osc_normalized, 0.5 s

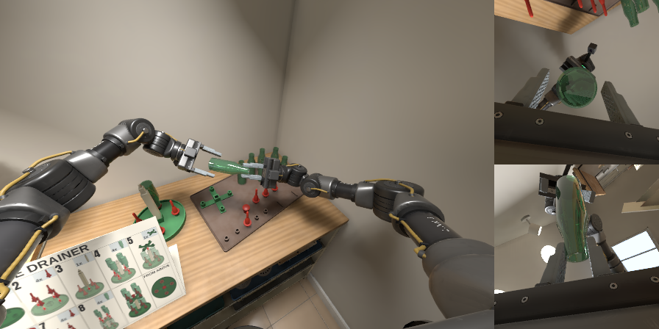R 582 -76 301, -2 96 26, -48 22 -85, 29. L 637 34 297, -15 -89 -44, 80 -37 47, 76. Base. Head -9 40. Camera 134 -13 712, 75 -12 -65, -15 -99 0

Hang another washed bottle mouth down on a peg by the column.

[0.000, 0.000, 0.000, 0.000, 0.000, 0.000, 1.00, -0.013, -0.022, -0.006, 0.000, 0.000, 0.000, 0.34, 0.000, 0.000, 0.000, 0.000, 0.000]
